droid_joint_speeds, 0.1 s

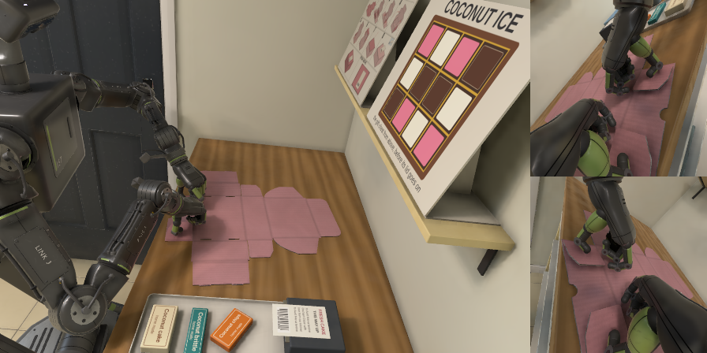R joints 30 24 -51 121 29 -76 19, 398 3 6, 6 6 -100, 70 71 9, 28, tips 16 17 107, 16 76 108, 7 44 75, -10 40 66, -21 39 59. L joints 58 58 -83 127 43 -46 33, 397 119 8, 7 -6 -100, -70 71 -9, 28, tips 16 -17 107, 16 -76 107, 6 -43 74, -10 -40 66, -21 -39 60. Torso joints 409. Base. Camera 445 -849 706, 16 84 -51, 99 -13 10

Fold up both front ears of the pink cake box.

[0.00, 0.01, 0.01, -0.01, 0.01, 0.01, -0.01, 0.71, 0.000, 0.000, 0.000, 0.000, 0.000, 0.000, 0.000, 0.000, 0.000, 0.000, 0.000, 0.000, 0.000, 0.000, 0.000, 0.00, 0.00, 0.00, -0.01, 0.00, 0.00, 0.00, 0.71, 0.000, 0.000, 0.000, 0.000, 0.000, 0.000, 0.000, 0.000, 0.000, 0.000, 0.000, 0.000, 0.000, 0.000, 0.000, 0.000, 0.000, 0.000, 0.00]
